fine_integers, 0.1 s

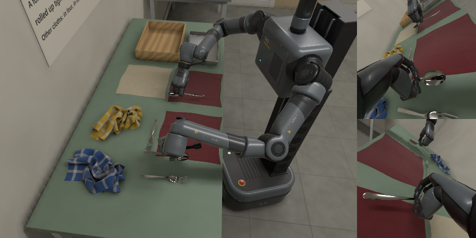R 493 -128 53, 0 0 -100, 60 80 0, 0, tips 17 37 107, 24 51 109, 6 44 66, -13 42 59. L 621 236 60, 1 1 -100, -13 99 1, 0, tips 17 -37 107, 24 -51 108, 6 -45 65, -13 -42 58. Base. Camera 729 864 963, -15 -66 -73, -98 21 1
49258,-12770,5316,9889,29786,36,0,1685,3716,10719,2432,5137,10882,560,4396,6592,-1343,4197,5881,62146,23564,6024,-1982,31286,94,0,1725,-3733,10718,2431,-5106,10818,560,-4500,6524,-1346,-4216,5792,0,0,0

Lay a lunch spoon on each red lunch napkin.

48872,-14257,5332,12158,28937,36,0,1808,4020,10603,2435,4857,10725,560,4398,6582,-1332,4200,5872,61445,21929,6066,-4174,31092,13,0,1842,-4012,10519,2445,-4861,10631,560,-4499,6533,-1332,-4178,5726,1,0,3
